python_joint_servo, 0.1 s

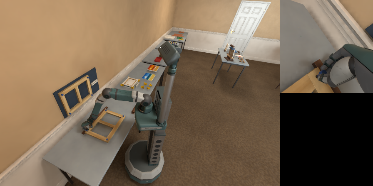R joints 5 74 83 -13 0, 684 -43 59, 0 0 -100, 100 -9 0, 9, tips 16 34 124, 21 58 125, 4 59 125. Torso joints 786. Base. Camera 206 870 1268, -8 -79 -61, -100 7 4
arm.servo_j([0.093, 1.290, 1.441, -0.235, 0.001])
arm.gripper.move(0.009)
arm.move_thumb(0.016, 0.034, 0.124)
arm.move_index(0.021, 0.058, 0.125)
arm.move_middle(0.004, 0.059, 0.125)
torso.move(0.786)
base.move(0.000, 0.000, 0.000)

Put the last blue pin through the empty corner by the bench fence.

arm.servo_j([0.095, 1.320, 1.418, -0.244, -0.001])
arm.gripper.move(0.000)
arm.move_thumb(0.016, 0.048, 0.120)
arm.move_index(0.020, 0.050, 0.122)
arm.move_middle(0.005, 0.053, 0.122)
